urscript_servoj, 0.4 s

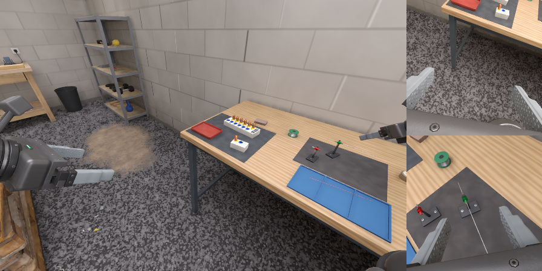R joints 60 96 -44 52 -65 14 -121, 397 -871 986, 69 -14 -71, -15 -99 5, 70. L joints 109 43 -71 134 -65 -2 -45, 472 95 1102, 45 -62 -64, -82 -57 -2, 110. Torso joints 629. Base. Camera 133 -33 1345, 78 -31 -54, -37 -93 0
servoj([1.0525, 1.6668, -0.7735, 0.9112, -1.1414, 0.2530, -2.1170]) # right
rq_move(93) # right
servoj([1.9080, 0.7535, -1.2405, 2.3404, -1.1371, -0.0336, -0.7910]) # left
rq_move(0) # left
set_torso([0.629])
set_base([0.000, 0.000, 0.0000])

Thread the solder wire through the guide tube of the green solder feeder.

servoj([1.0900, 1.6677, -0.7736, 0.9040, -1.1747, 0.2385, -2.1367]) # right
servoj([1.9096, 0.7541, -1.2396, 2.3414, -1.1375, -0.0323, -0.7896]) # left
set_base([0.000, 0.000, -0.0001])
